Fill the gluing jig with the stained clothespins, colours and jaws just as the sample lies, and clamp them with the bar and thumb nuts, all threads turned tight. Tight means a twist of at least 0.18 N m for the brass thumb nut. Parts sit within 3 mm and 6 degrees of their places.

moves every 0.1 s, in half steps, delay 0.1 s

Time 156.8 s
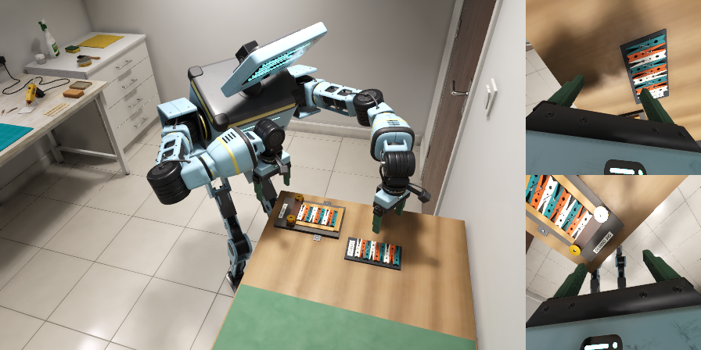C538 R489704483501600500421501439100e418665455 L579716457500600500423500436100e577660534

R386502443e368514512
R388502443e373512523
R398502448
R423500460
R451500475
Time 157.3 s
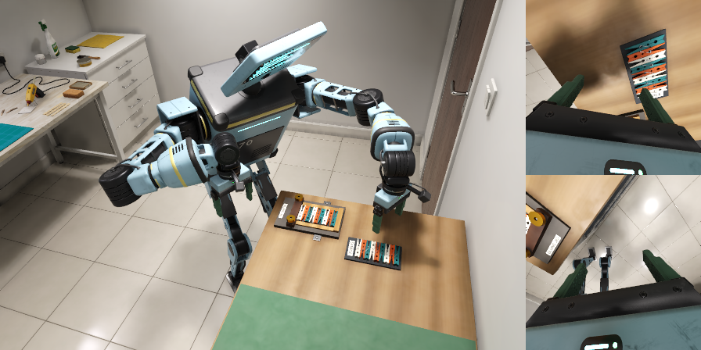C538 R461704469501600500421501439100e386669461 L579715457500600500423500436100e577660534

R479500487 L500500500
hold
R500500500
hold
hold
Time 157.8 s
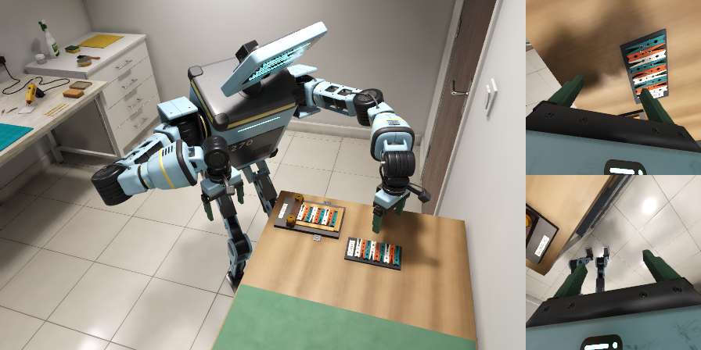C538 R458704467501600500421501439100e383669462 L579715457500600500423500436100e577660534

hold
hold
hold
hold
hold
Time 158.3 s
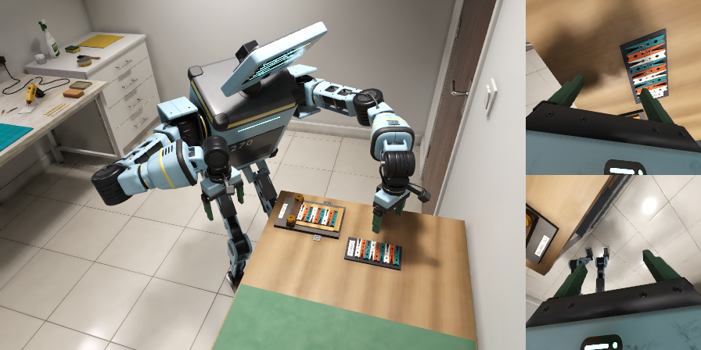C538 R458704467501600500421500439100e383669462 L579715457500600500423500436100e577660534

done
